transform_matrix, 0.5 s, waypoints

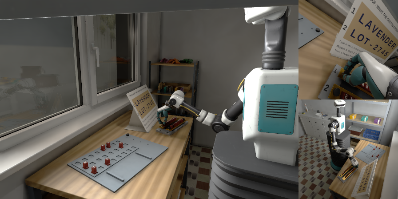R 555 -413 69, -1 0 -100, 98 -20 -1, 13, tips 14 30 125, 24 57 125, 6 60 125, -10 42 59, -22 41 54. Base. Camera 134 749 544, 40 -88 -25, -91 -41 2
matrix: 0.200 0.980 -0.007 0.555 0.980 -0.200 0.003 -0.413 0.001 -0.007 -1.000 0.069; gripper: 0.013; thumb: 0.014 0.030 0.125; index: 0.024 0.057 0.125; middle: 0.006 0.060 0.125; ring: -0.010 0.042 0.059; little: -0.022 0.041 0.054
base: 0.000 0.000 0.000

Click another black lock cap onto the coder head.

matrix: 0.201 0.980 -0.006 0.557 0.980 -0.201 0.002 -0.411 0.000 -0.006 -1.000 0.055; gripper: 0.000; thumb: 0.014 0.036 0.123; index: 0.023 0.055 0.125; middle: 0.006 0.056 0.124; ring: -0.011 0.042 0.059; little: -0.021 0.041 0.054
